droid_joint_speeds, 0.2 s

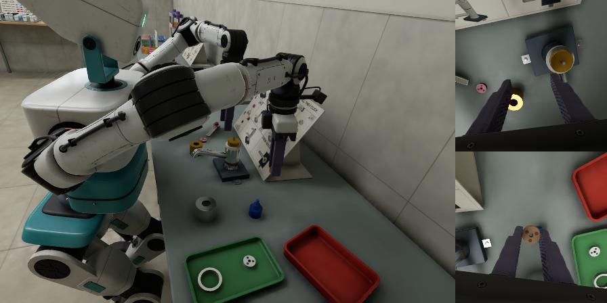R joints 129 21 -116 77 124 -86 52, 521 -123 154, 9 0 -100, -7 -100 0, 28. L joints 132 30 -106 99 127 -92 73, 400 115 164, -1 1 -100, 14 -99 -1, 62. Torso joints 217. Base. Camera 329 -649 530, 10 84 -53, 99 -6 9

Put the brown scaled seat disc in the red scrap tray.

[-0.15, 0.30, -0.28, -0.28, -0.15, 0.04, -0.07, 1.00, -0.21, -0.62, 0.09, -0.65, -0.01, -0.01, -0.37, 0.51, 0.002, 0.000, 0.000, 0.00]
